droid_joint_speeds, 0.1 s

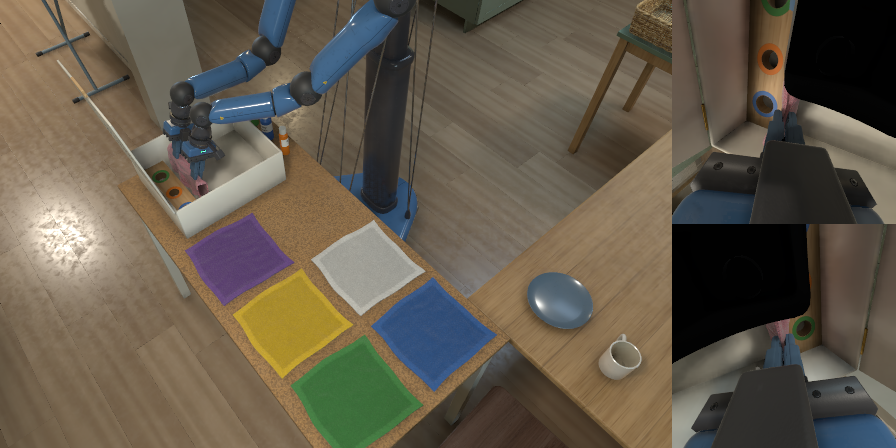R joints -2 20 76 0 -76 -89, 633 -198 130, 34 1 -94, 94 1 34, 7. L joints -31 36 50 -11 -69 -55, 632 -75 132, 34 0 -94, -94 -2 -34, 7. Torso joints 789. Base. Camera 967 1124 1408, -35 -48 -81, -78 62 -2

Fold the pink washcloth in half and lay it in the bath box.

[0.00, -0.08, -0.04, 0.00, 0.13, 0.00, 0.95, -0.05, -0.06, -0.06, -0.02, 0.11, 0.07, 0.95, 0.000, 0.000, 0.000, 0.00]
